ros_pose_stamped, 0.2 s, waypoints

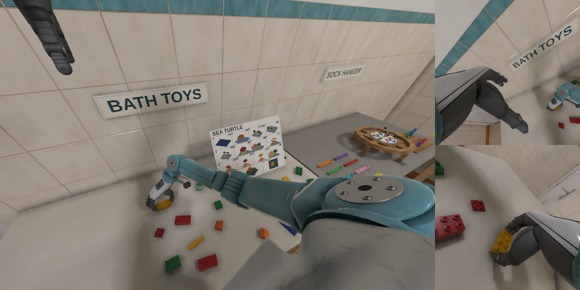R 539 -90 22, 1 0 -100, 16 99 0, 57, tips 15 12 125, 23 84 126, 6 84 125. L 472 -32 598, 0 0 -100, -100 0 0, 96, tips 15 12 123, 21 -106 124, 4 -106 125. Base. Camera 111 -55 634, 61 -50 -62, -63 -77 0
right_pose: {position: {x: 0.5389, y: -0.0900, z: 0.0218}, orientation: {x: 0.082, y: 0.997, z: 0.001, w: 0.003}}
right_gripper: {position: 0.0572}
right_thumb: {thumb_x: 0.0151, thumb_y: 0.0115, thumb_z: 0.1246}
right_index: {index_x: 0.0235, index_y: 0.0837, index_z: 0.1256}
right_middle: {middle_x: 0.0065, middle_y: 0.0838, middle_z: 0.1252}
left_pose: {position: {x: 0.4719, y: -0.0320, z: 0.5983}, orientation: {x: 0.707, y: -0.707, z: 0.000, w: 0.000}}
left_gripper: {position: 0.0960}
left_thumb: {thumb_x: 0.0152, thumb_y: 0.0120, thumb_z: 0.1231}
left_index: {index_x: 0.0212, index_y: -0.1057, index_z: 0.1242}
left_middle: {middle_x: 0.0041, middle_y: -0.1062, middle_z: 0.1253}
base: {forward: 0.0000, left: 0.0000, turn_left: 0.000}

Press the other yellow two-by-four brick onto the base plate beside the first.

right_pose: {position: {x: 0.5391, y: -0.0900, z: 0.0574}, orientation: {x: 0.082, y: 0.997, z: 0.001, w: 0.003}}
right_gripper: {position: 0.0425}
right_thumb: {thumb_x: 0.0175, thumb_y: 0.0484, thumb_z: 0.1154}
right_index: {index_x: 0.0218, index_y: 0.0631, index_z: 0.1227}
right_middle: {middle_x: 0.0061, middle_y: 0.0640, middle_z: 0.1203}
left_pose: {position: {x: 0.4712, y: -0.0323, z: 0.5984}, orientation: {x: 0.707, y: -0.707, z: 0.000, w: 0.000}}
base: {forward: -0.0004, left: -0.0003, turn_left: 0.000}
